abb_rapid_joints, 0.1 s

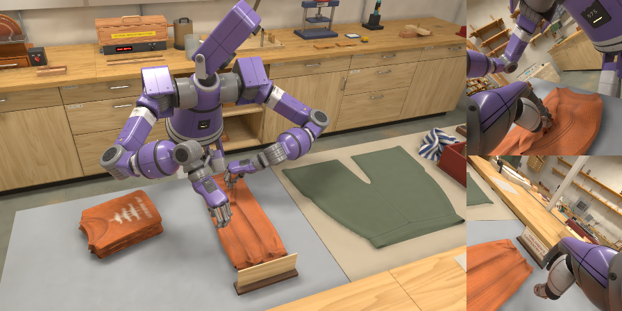R joints 93 38 -50 106 50 -78 30, 597 -105 948, 10 4 -99, 92 38 11, 37, tips 15 21 124, 21 73 125, 4 73 125, -12 73 122. L joints 84 51 -71 121 109 -56 -58, 335 25 843, -11 -29 -95, 31 90 -31, 0, tips 16 -39 125, 22 -52 126, 4 -47 125, -12 -47 122. Torso joints 360. Base. Camera 1309 -327 1721, -76 28 -58, 33 94 2
T_ROB_R: MoveAbsJ [92.9,38.5,-50.1,105.7,50.3,-77.8,30.3], vmax, fine, tool0;
T_ROB_R: g_MoveTo 37.0;
T_ROB_R: Set_thumb [14.9,20.8,124.3];
T_ROB_R: Set_index [21.0,72.8,124.8];
T_ROB_R: Set_middle [4.3,72.8,124.9];
T_ROB_R: Set_ring [-12.5,73.0,121.8];
T_ROB_L: MoveAbsJ [83.9,51.4,-70.6,120.6,109.1,-55.9,-57.7], vmax, fine, tool0;
T_ROB_L: g_MoveTo 0.0;
T_ROB_L: Set_thumb [15.6,-39.3,124.9];
T_ROB_L: Set_index [22.4,-52.3,126.3];
T_ROB_L: Set_middle [3.6,-47.3,124.7];
T_ROB_L: Set_ring [-12.4,-47.2,121.6];
Set_torso [360.0];
Set_base [0.0,0.0,0.0];

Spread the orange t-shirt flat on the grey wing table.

T_ROB_R: g_MoveTo 37.1;
T_ROB_R: Set_thumb [14.9,21.0,124.3];
T_ROB_R: Set_index [20.9,73.3,124.8];
T_ROB_R: Set_middle [4.0,72.9,124.7];
T_ROB_R: Set_ring [-12.3,73.3,122.1];
T_ROB_L: MoveAbsJ [82.4,51.9,-69.5,118.7,112.5,-57.4,-63.2], vmax, fine, tool0;
T_ROB_L: Set_thumb [21.1,-83.3,97.7];
T_ROB_L: Set_index [17.4,-22.7,110.1];
T_ROB_L: Set_middle [5.1,-36.0,117.1];
T_ROB_L: Set_ring [-12.3,-47.7,121.9];
